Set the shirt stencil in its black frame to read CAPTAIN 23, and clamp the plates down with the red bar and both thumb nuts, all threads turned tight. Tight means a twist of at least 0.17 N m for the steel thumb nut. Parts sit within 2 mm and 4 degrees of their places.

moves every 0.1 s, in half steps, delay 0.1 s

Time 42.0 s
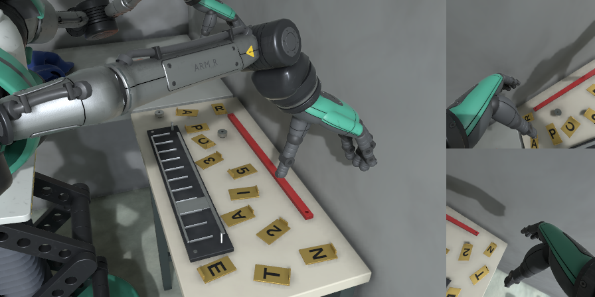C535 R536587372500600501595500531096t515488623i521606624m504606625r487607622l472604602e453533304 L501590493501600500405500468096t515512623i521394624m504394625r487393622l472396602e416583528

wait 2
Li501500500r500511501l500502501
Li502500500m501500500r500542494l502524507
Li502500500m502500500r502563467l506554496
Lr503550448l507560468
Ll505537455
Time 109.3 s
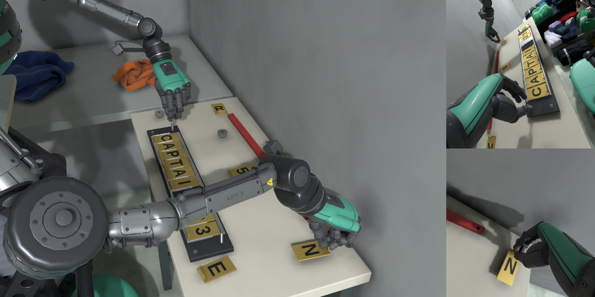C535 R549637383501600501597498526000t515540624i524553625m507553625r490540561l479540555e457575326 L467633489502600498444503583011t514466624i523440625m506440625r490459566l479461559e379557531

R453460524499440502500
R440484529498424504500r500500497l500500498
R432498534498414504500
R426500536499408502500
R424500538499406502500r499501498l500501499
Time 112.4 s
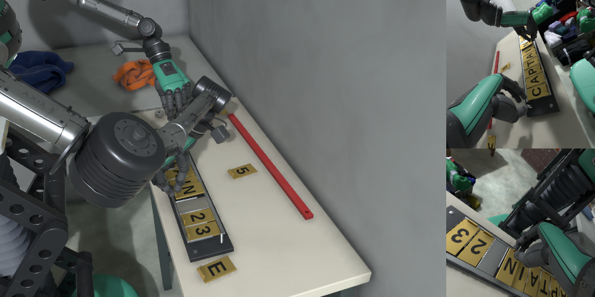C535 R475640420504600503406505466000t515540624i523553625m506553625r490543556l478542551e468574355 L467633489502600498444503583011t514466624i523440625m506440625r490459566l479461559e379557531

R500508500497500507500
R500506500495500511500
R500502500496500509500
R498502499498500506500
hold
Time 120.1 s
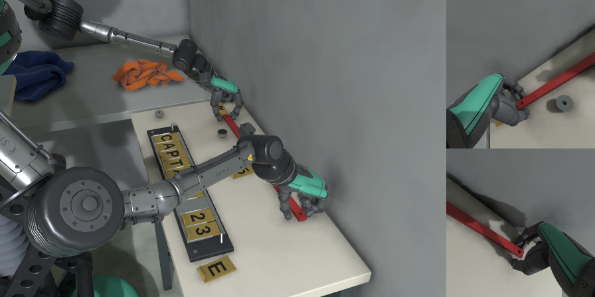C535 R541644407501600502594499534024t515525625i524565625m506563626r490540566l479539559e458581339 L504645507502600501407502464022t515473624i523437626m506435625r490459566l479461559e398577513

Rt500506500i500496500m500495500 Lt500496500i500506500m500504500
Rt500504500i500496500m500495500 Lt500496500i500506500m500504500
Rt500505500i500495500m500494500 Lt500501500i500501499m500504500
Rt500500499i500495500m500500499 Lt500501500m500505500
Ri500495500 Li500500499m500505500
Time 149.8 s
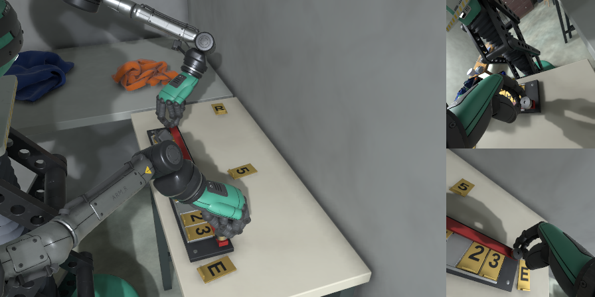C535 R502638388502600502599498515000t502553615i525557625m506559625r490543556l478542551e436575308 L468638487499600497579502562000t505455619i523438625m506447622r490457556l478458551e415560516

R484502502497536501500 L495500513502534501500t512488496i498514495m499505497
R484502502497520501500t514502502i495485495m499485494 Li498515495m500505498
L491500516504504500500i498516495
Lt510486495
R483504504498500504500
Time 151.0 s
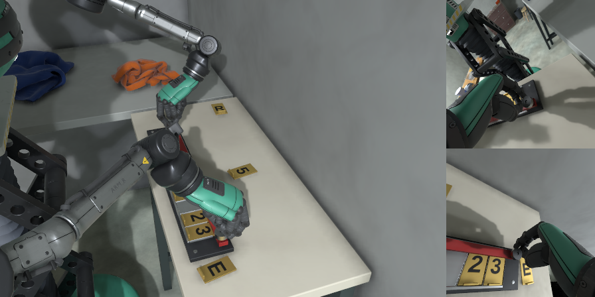C535 R502637387502600502600498498000t504554616i525557626m507559626r490543556l478542551e435579312 L468638487499600497588503548000t508456621i523437627m506447623r490458557l478458551e418560514

Rt507468508i500515499m500513499r500499505l501497507 Lt507522504i500491499m500482502r500501506l500502505
Rt508463509i499514499l501498506 Lt509524503i500491499r500501503
Rt512463508i499507500r500500502l500500504 Lt512519502r500500502l500500502
Rt515460508l500500502 Lt504506500i500498500m500498500r500500502
Rt518457507r500500502 L497500501t500499500r500500502
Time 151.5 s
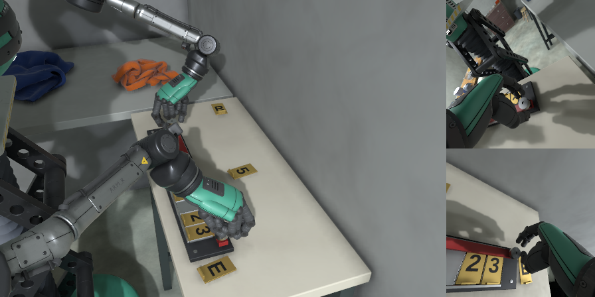C535 R502637387502600500600498498015t503543617i523573625m507572625r490541563l478539559e436579311 L468638489498600498587502548040t517483624i523427625m506428625r490459564l478461558e418560514

Rt523454506i500499500r500500502 Lt498496500i500501500l501500501
Rt526453504 Lt498497500r500501501
R473512517502482505500t527453503r500499501 L497500503501482498500
R470514520502454505500t525452501 L497502503501452498500
R467516521502432505500t524453501 L496502505498428499500
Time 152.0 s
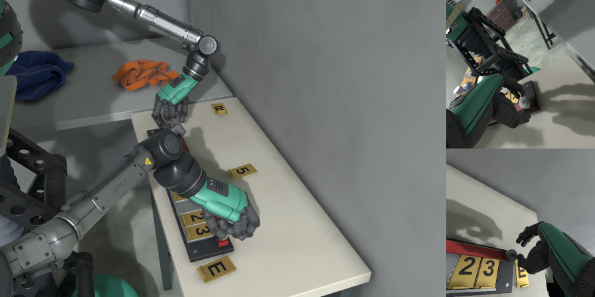C535 R504636385503600500600497506022t508535621i523572625m507572625r490541566l478539559e437575308 L468638488499600499583502556037t515479624i523428625m506428625r490460566l479461559e416561516

R464516520502422505500t523454500 L496498505498418499500
R494500504503422499500t493511501 L497498503500416500500e441494538
R501500498502420501500t486527502 L501498498500418500500
R504502495502422501500t487527501 L501500498500420500500
R503500497503426499500 L501500498498422499500
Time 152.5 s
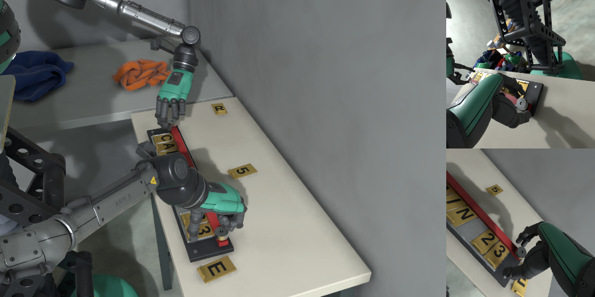C535 R499638389500600501574499567046t519512625i523572625m507572625r490540566l478539559e443561301 L467638489500600498527502596037t515479624i523428625m506428625r490460566l479461559e400560525

R501498498503430499500t498506500e538460503 L497500501498424499500
R501496498501430498500 L497498501498428499500
R503498499500430500500 L499498502501428498500
R500502500500428500500 L500500500501426498500
R500500500502430501500 L498500499500426500500e454472518
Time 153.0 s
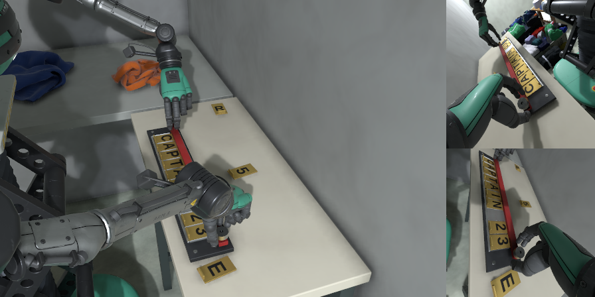C535 R500638388499600502522498598036t516521625i523572625m507572625r490540566l478539559e450557304 L467638490501600498462502592037t515479624i523428625m506428625r490460566l479461559e385557530

R500498500502452501500 L499500497498450499500
L501498498
R500500500500496500500
hold
hold
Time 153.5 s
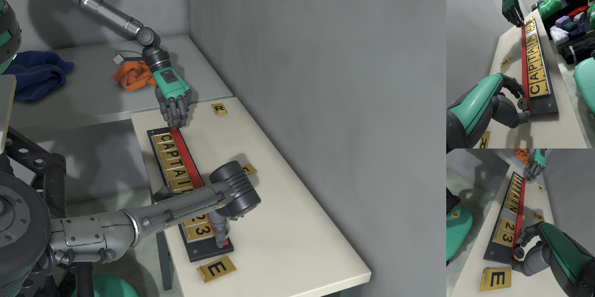C535 R500638388499600503494497600036t516521625i523572625m507572625r490540566l478539559e452559306 L467638489502600498437503578037t515479624i523428625m506428625r490460566l479461559e382554532

Rt499503500i500498500m500498500 Lt500497500i500502500m500503500
Rt499505500i500495500m500496500 Lt500495500i500505500m500505500
Rt500505500m500496500 Lm500505500
Rt500505500i500495500m500496500 Lt500496500i500505500m500505500
Rt500501500i500495500m500496500 Lt500496500i500505500m500505500
Ri500495500m500496500 Lt500496500i500505500m500505500
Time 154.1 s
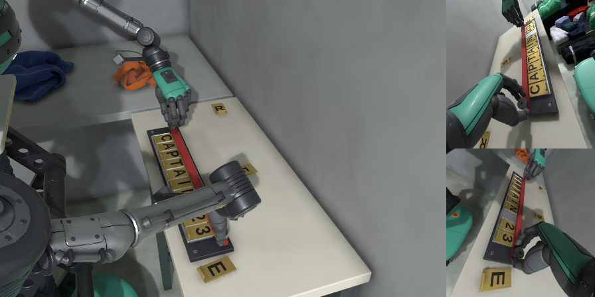C535 R500638388499600503494497600025t515526625i523565625m507566625r490540566l478539559e452559306 L467638489502600498437503578023t515473624i523435625m506435626r490460566l479461559e382554532

Rt500500499i500495500m500496500 Lt500496500i500505500m500505500
Ri500495500m500496500 Lt500501500i500505500m500500499
Ri500495500m499500500 Lt500495499i500502500m500503499
Rt500501500i500499500 Lt501485496i499505498m500508497r500500498l500500499
Rt501510498i499496498m500496498r500500499l501500499 Lt501480494i499507497m500510496r500500497l500500497
Rt502518496i499493497m500492497r500500497l501500497 Lr500500497
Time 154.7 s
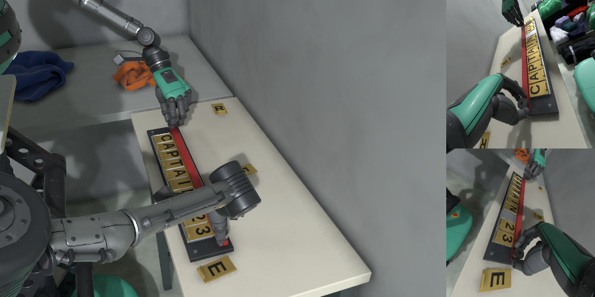C535 R500638388499600503494497600022t515525624i524560626m506564625r490540566l478539559e452559307 L467638489502600498438503578019t516471624i524438625m506437626r490460565l479461558e382554532

R500500500500504500500t501512497i499495498m500495498 L499500502500502500500i499508497m499510496r500500497l501500497
R503500499500518500500t500513497i499494498m500494498r500500497l501500497 L499498502502516501500r500500497
R506500496499532497500t500515496i499493498m500493498r500500497l501501497 L501498503502532501500m499511496r500500497l501499498
R506500496499540497500t501516495i499492497 L501498503502542501500t501482494i498509497r500500497l500500498
R506498496498542499500t502516495i498491497m499491496r500500497l500500498 L501498503499542502500l500500498
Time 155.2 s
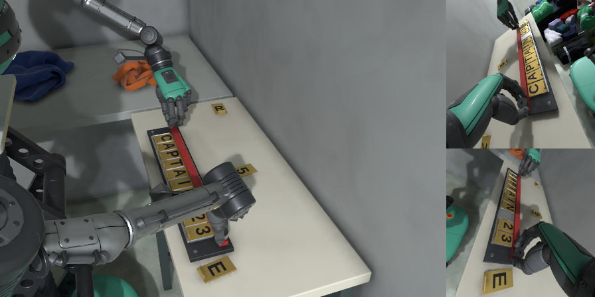C535 R500638388499600503509497600018t514528624i524560625m507563625r490540561l479540555e451557304 L467638489502600499450502586018t517470624i524438625m506437626r490460560l479460554e385556530

R505498498500544500500t503518494i498490496m499489495l500500498 L499498502499542502500t498480493i498511496m500511495r500499498l500500498
R505500498500542500500t505520494i497489496m499487495r500501497 L499498502500540500500t497478493i498513496m500512495r500499498l500499498
R506498496501528498500t506521493m499487494l500501498 L499498502502528501500t496477492i498514496m500512495
Rt508521493r500501498 Lt494477492i499515495r499499499l500499499
Rt509522493r500501499l500501499 Lt492478492l500499499
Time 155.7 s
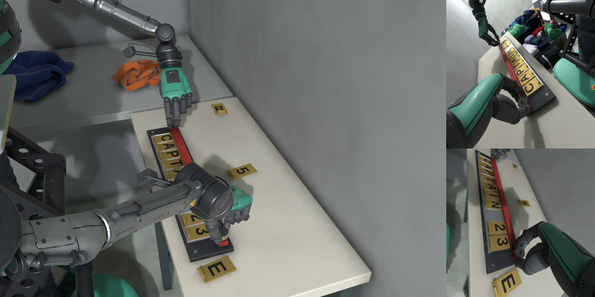C535 R500638388499600503538498593016t510529623i524558624m507564625r490541557l479540552e449555302 L468638490501600498477502597016t522468624i523436626m505439625r490459557l479459551e390558528

hold
R507498494498504499500t510522493r499501499l500501499 L497498501500504500500t491478492r500498499
R507498494498518499500 L499498502500518500500
R505498493498532499500t511521493m498486494r500501499 L498500504500532500500t490478492
R505498493499542497500 L500500504502540501500
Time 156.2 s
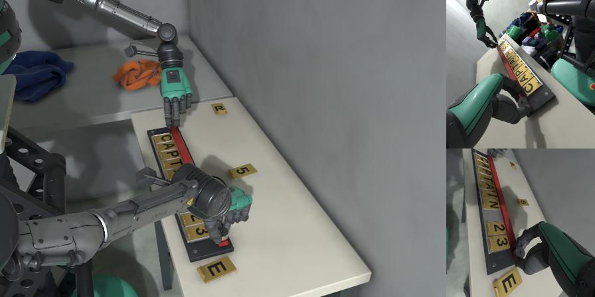C535 R500638388499600502544498590016t511530623i523557625m507564625r490542556l478542551e448555301 L468638490501600498484502599016t522468624i525437626m505439625r490457556l478458551e392559528

R505500493498544499500 L501498503502542501500t488479492
R507500494498544499500t512521493i498492497m499483493 L502498501502542501500
R508498492498542499500 L502498501502540501500t485481492e538500488
R509498489499530497500t504515495m499482492 L501498503502528501500
R510500487t496514495i499493498m499484495
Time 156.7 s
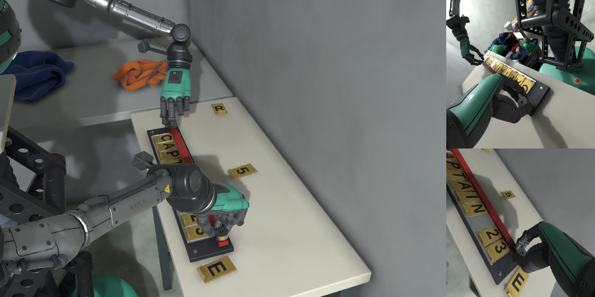C535 R499638389500600503572498570001t523542620i522553623m506564625r490543556l478542551e444559301 L468638490500600498517502598015t520467624i525436626m504439625r490457556l478458551e400560525

Rm499485494
Ri499494498m499484494 Lt489481492i496517494m502511495
Lt494486495i497513496m501509496
Rt495501500i501502500m500491496r500499502l500499501 Lt497495499i499504499m500503499
Rt493485503i502515502m500503498r500498506l501499503 Lt501500500i500499500m499500500
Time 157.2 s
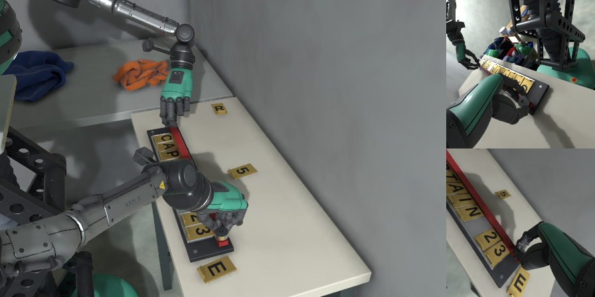C535 R499638390501600503573497568000t522544620i522551623m506564626r490542556l478541551e444560301 L468638490500600498520502598016t517468624i525435626m504439625r490457556l478458551e401560524

Rt493474504i502519502m500512499l501498507 Lt500501500i500499500m500499500
Rt492473504i501522502m499513499l500499505 Lt500502500i500499500m500498500
Rt490475502m500510500r500500502 Lt499502500i500499500m500497500
Rt497491500i500507500m500503500r500500502l500500502 Lt499506500i500496500m500493500r500501501l500501501
Rt500499500r500500502 Lt498512500i499491499m501486499r500501502
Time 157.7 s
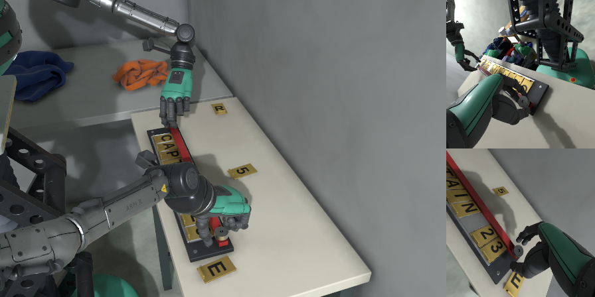C535 R501638387501600502574498567049t514514624i524577626m506578625r490541563l478540557e444559300 L468638490500600499520501598024t518472624i526432626m504434626r490457556l478459551e401560524

Rt501503500r500500502 Lt498511500i499491499m502487499r500502506l500501504
Rr500500502l501500501 Li499494499m502493500r500501504
Rr500500502 L501500498t499503500i499498500r500503504l501501506
Rl500500501 Lr500502503l500500503
R500496500 L500498500t499501500r500501503l500500503
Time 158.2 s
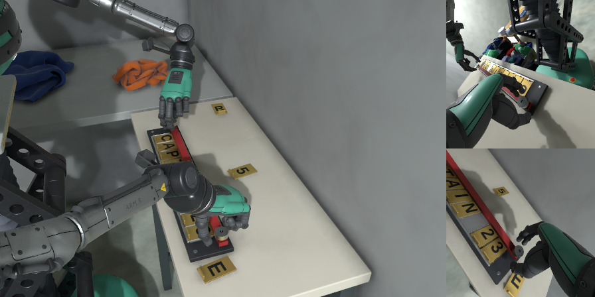C535 R500638387501600502574498567046t515516624i524577625m506577625r490540566l479539559e444559301 L468638490500600499520501598045t516483624i524423625m506423625r490461563l478460557e401560524

R498484499 L500484500
R501466498500498500500 L498464504500496500500
R507438483500488500500 L495436517500480500500r500499501l501500501
R515416465497474501500 L490416535500458500500r500499501
R521422444497462501500 L484420554500436500500r500499501l501501501
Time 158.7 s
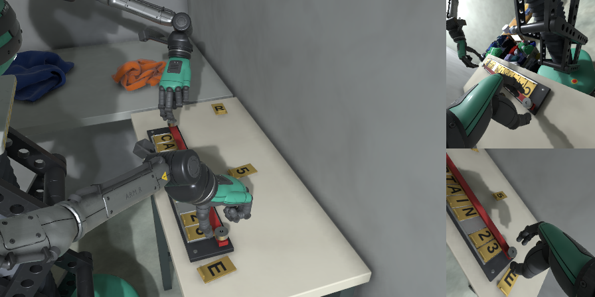C535 R502627384501600501568498573046t515516624i524577625m506577625r490540566l478539559e444550297 L467627493500600499506501600045t515483624i524423625m506423625r490460565l479460559e394555529

R526440433499454502500 L479440565500420500500r500500501
R530450428499450502500 L477452571500414500500r500500501
R532450429499448502500 L479454571502412501500
R529456436500452500500 L482458564502422501500
R524464447500460500500 L487464553500434500500
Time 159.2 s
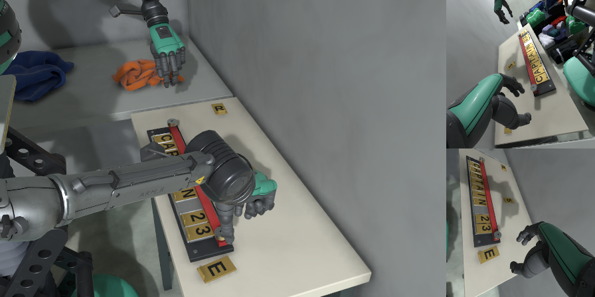C535 R508613367500600501532499595046t515516624i524577625m506577625r490540566l478539559e443537293 L462613511500600500439500579045t515483624i524423625m506423625r490460566l479461560e370540535

R515476465500474500500 L491476533500458500500
L496490516500480500500
R502498496499496502500
hold
hold
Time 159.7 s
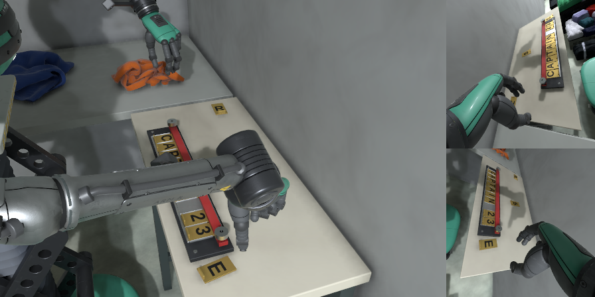C535 R510610363500600501520499598046t515516624i524577625m506577625r490540566l478539559e443537293 L460610515500600500425500566045t515483624i524423625m506423625r490460566l479461560e365536535

hold
hold
hold
hold
hold
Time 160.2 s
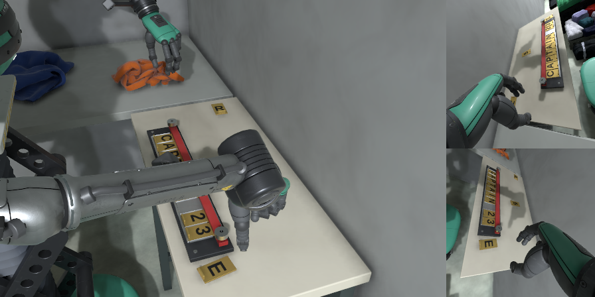C535 R510610363499600501520499598046t515516624i524577625m506577625r490540566l478539559e443537293 L460610515500600500425500566045t515483624i524423625m506423625r490460566l479461560e365536535

hold
hold
hold
hold
hold
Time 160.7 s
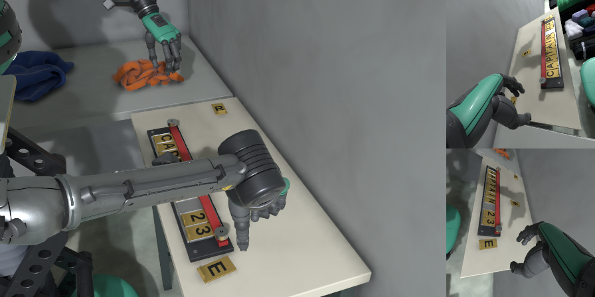C535 R510610363499600501520499598046t515516624i524577625m506577625r490540566l478539559e443537293 L460610515500600500425500566045t515483624i524423625m506423625r490460566l479461560e365536535

done
